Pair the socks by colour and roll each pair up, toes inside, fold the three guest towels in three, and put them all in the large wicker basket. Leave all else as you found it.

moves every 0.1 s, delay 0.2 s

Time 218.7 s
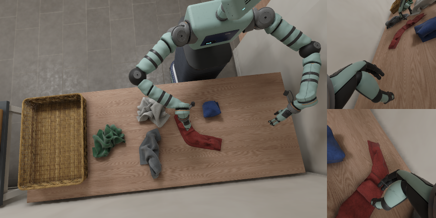C578 R532777290493599515540516410032t512517604i518562605m503562606e463714344 L659757294500600500561500580046t513490605i518431606m503431606e695718381

R490500524489500495500
R489501526489500495500
R488502528490500495500
R488502528490500496500
R490502523492500497500
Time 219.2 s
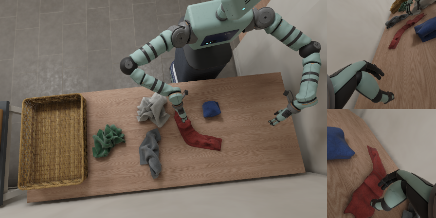C578 R527778303503600494540493409036t512515604i518564605m503564606e452710358 L659757294500600500561500580046t513490605i518431606m503431606e695718381

R493501517494500498500
R497500509497500499500
R499499503
hold
hold
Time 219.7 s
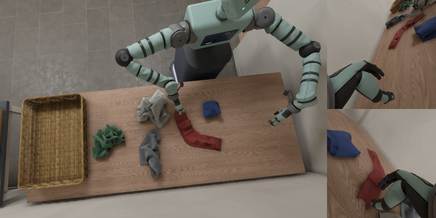C578 R524779310507599484540483410036t512515604i518564605m503564606e449708365 L659757294500600500561500580046t513490605i518431606m503431606e695718381

R502501498501500501500t500499500i500501500
R504504495503500501500t500498500m500501499
R505507492505501502500
R507509491506501502500i500501500
R506510492505501502500m500501500
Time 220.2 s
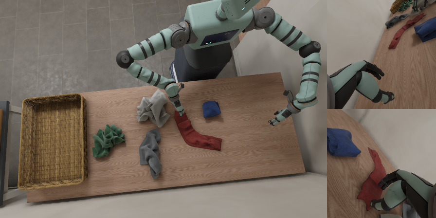C578 R525781308505599489539488409038t512514604i518564605m503564605e450711361 L659757294500600500561500580046t513490605i518431606m503431606e695718381

R504509494504501502500
R502508497503500502500
R501509500502500501500
R500508501501500501500
R500507500501500500500
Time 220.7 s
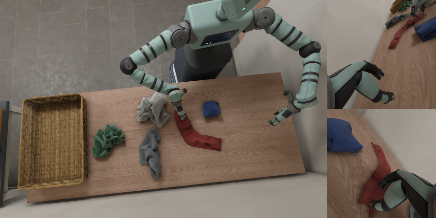C578 R527787305502600496539496408039t512514604i518565605m503565605e453717356 L659757294500600500561500580046t513490605i518431606m503431606e695718381

R500506500501500500500
R500504501
hold
hold
hold
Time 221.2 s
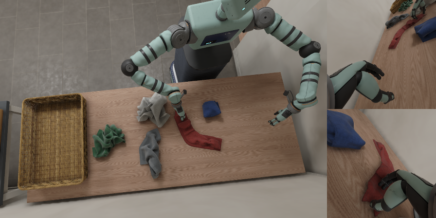C578 R527790305501600498539497408039t512514604i518565605m503565605e454719356 L659757294500600500561500580046t513490605i518431606m503431606e695718381

hold
R500500501
R500502501
R500503501
R500502501
R500502501
R500502501
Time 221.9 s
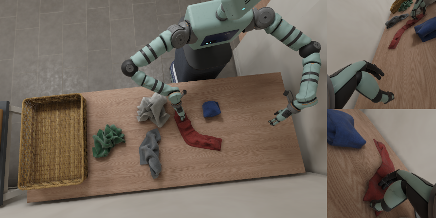C578 R527792305501600498539497408039t512514604i518565605m503565605e454720356 L659757294500600500561500580046t513490605i518431606m503431606e695718381

hold
Ri500501500
Rm500501501
Rt501500501
Rt501503500i500498500m500499500
Rt501511498i500493499m500497499
Rt502519496i500488498m500494499
Ri500488498m500494499
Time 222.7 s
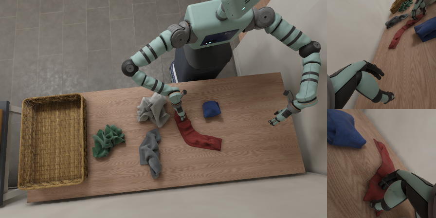C578 R527792305501600498539497408037t512515604i518564605m503564605e454720356 L659757294500600500561500580046t513490605i518431606m503431606e695719381

Rt501514497i500489498m500494499
Rt500505499i500494499m500496500
R499501502t500500501i500497500
Rt499496502i500500501m500499501
R500502502t499495502i500501501
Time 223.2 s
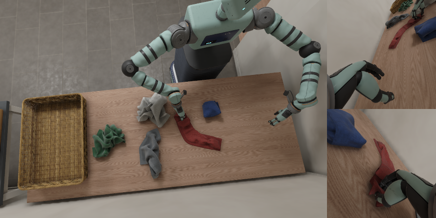C578 R527792305501600497539497408009t514532601i518551603m503556603e454721356 L659757294500600500561500580046t513490605i518431606m503431606e695718381

Rt499495502i500502501
Rm500500501
R499502501t500495501i500504501m500501501
Rt500494502i500504502m500500502
Rt500493502i500505502
Rt500496501i500503501m500500501
Rt500506499i500498500m500499500
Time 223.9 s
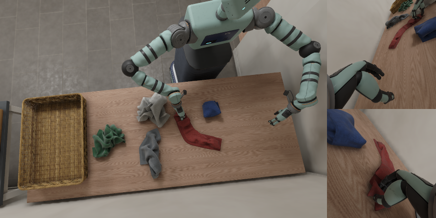C578 R527792305501600497539497408015t513526604i518553605m503555605e454721356 L659757294500600500561500580046t513490605i518431606m503431606e695718381

R499502502t501514496i500492498m500496499
Rt502517494i500490497m500495498
Rt502515494i500490496m500495498
Rt501511496i499492497m500496499
hold
hold
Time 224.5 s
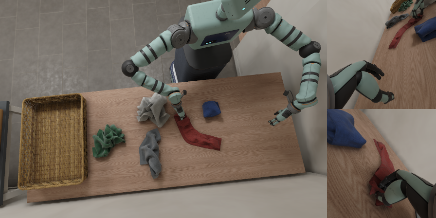C578 R527792305501600497539497408001t513536602i517549604m503551603e454721356 L659757294500600500561500580046t513490605i518431606m503431606e695718381

Rt502511495i500491497m500496499
R499502501t502512495i500490497
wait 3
Ri499490496m500496499
Rt502513495
hold
hold
Ri500489496
Rt502514494
hold
hold
R499500501502500501500m501496499
R499497500504500502500
R500493498506500503500
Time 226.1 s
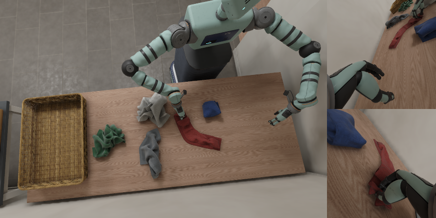C578 R527792305501600498539497408001t513536602i517549604m503549604e454720355 L659757294500600500561500580046t513490605i518431606m503431606e695718381

R501489497508501504500m500496498
R501489497509501504500
R502490496510500504500
R503491495511500505500
R503492494512500505500
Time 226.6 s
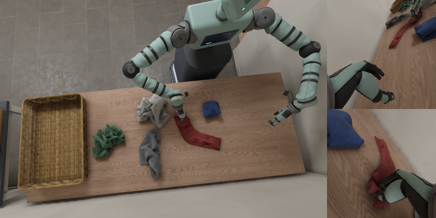C578 R527788303495599512538513408000t513535603i517548604m503548604e458717350 L659757294500600500561500580046t513490605i518431606m503431606e695718381

R503493492513500505500
R504494492513500505500
R504496492512500505500i500489496
R504498492512500505500
R504499492512500505500
